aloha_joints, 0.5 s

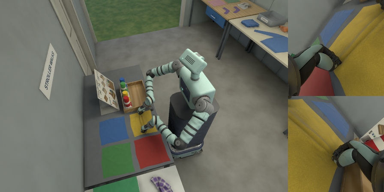R joints 55 40 -75 107 47 -93 117, 462 -99 11, 1 0 -100, 100 -7 1, 0, tips 15 41 99, 18 51 104, 4 48 104. L joints 51 40 -69 105 44 -86 102, 475 95 10, 1 0 -100, -100 6 -1, 0, tips 10 -40 100, 17 -37 102, 4 -47 103. Torso joints 274. Base. Camera 565 791 1356, -10 -63 -77, -97 24 -7
[0.883, 0.692, -1.200, 1.829, 0.770, -1.502, 1.778, 0.00, 0.010, -0.040, 0.100, 0.017, -0.037, 0.102, 0.004, -0.047, 0.103, 0.952, 0.702, -1.308, 1.872, 0.820, -1.624, 2.043, 0.00, 0.015, 0.041, 0.099, 0.018, 0.051, 0.104, 0.004, 0.048, 0.104, 0.274, 0.000, 0.000, 0.000]

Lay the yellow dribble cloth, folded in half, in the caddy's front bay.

[0.881, 0.690, -1.202, 1.822, 0.769, -1.495, 1.775, 0.00, 0.016, -0.060, 0.089, 0.015, -0.021, 0.094, 0.004, -0.038, 0.099, 0.951, 0.699, -1.310, 1.864, 0.820, -1.618, 2.040, 0.00, 0.017, 0.057, 0.090, 0.017, 0.034, 0.097, 0.004, 0.038, 0.100, 0.273, 0.000, 0.000, 0.000]
